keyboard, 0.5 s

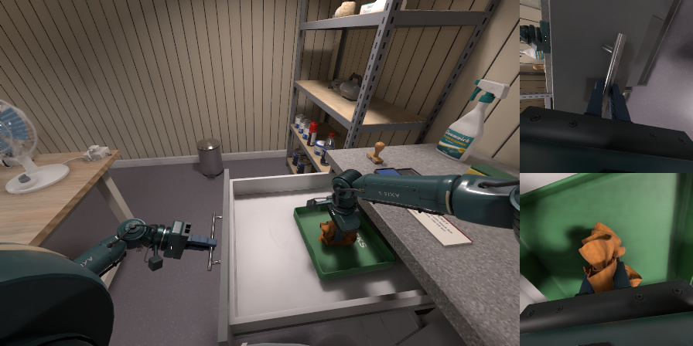R 242 512 377, 10 100 2, -13 0 99, 18. L -143 505 333, 90 42 12, -41 91 -5, 12. Base. Head 20 36. Camera 1301, 0 59 81, 100 0 0

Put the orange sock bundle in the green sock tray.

R> a1 z53 L> x12
